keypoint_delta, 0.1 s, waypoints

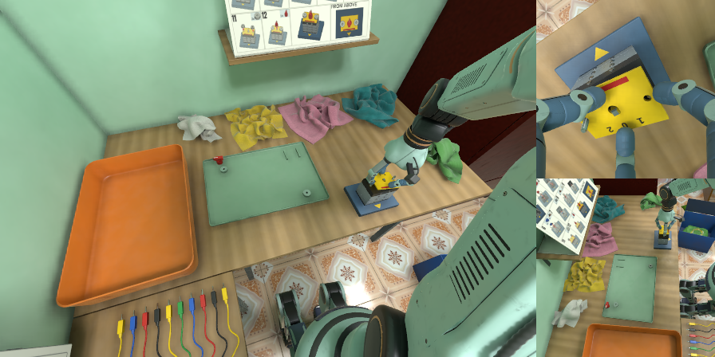R 334 508 349, -7 100 -2, -72 -3 70, 44, tips 0 -28 145, 30 17 146, -24 13 145. Base. Camera 633, 0 83 56, 100 0 0

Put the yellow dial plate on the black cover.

R500500500489500511511501489t500500500i494497499m500500500 B500500500
